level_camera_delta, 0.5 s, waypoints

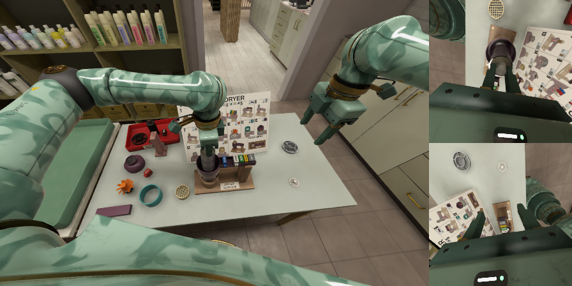R 284 306 285, -1 100 -1, 12 -1 -99, 70. L -19 384 275, 0 100 0, -12 0 99, 20. Base. Head 12 52. Camera 640, 0 79 61, 100 0 0

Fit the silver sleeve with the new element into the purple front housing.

R500500500 L501572500500500500480 B500500500 E499500
